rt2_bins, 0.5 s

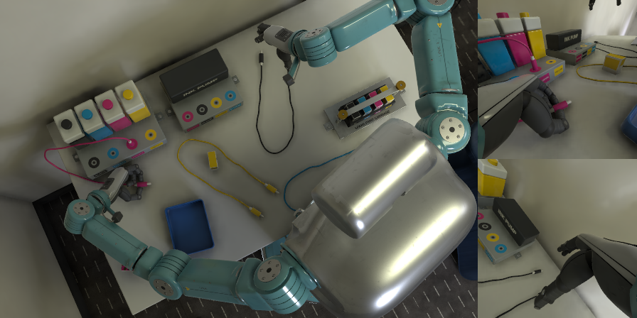R 500 -145 191, 0 0 -100, 100 0 0, 96, tips 15 -12 123, 21 106 124, 4 106 125. L 513 339 -3, -40 -42 -82, -73 68 0, 6, tips 18 -32 107, 18 -61 108, 6 -44 74. Base. Camera 184 260 1407, 14 -12 -98, -67 -74 0

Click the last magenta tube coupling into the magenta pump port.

0 128 128 128 128 128 128 0 128 128 128 128 128 128 128 128 128 128 128 128 128 128 128 255 129 120 124 130 137 124 128 128 126 128 128 128
